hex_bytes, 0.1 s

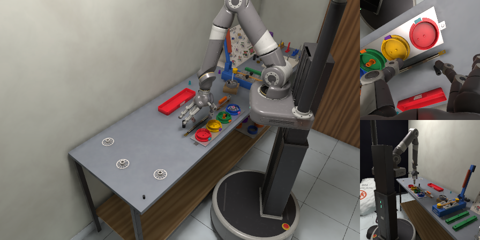R 128 1039 1324, -4 100 0, -93 -3 -37, 81, tips 0 -55 176, 30 124 157, 0 50 178, -30 124 157. Base. Camera 1949, 0 62 78, 100 0 0

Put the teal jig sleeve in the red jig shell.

6C379E7FC7FD7E67C79148008168008008008008007DA800800800800800800800
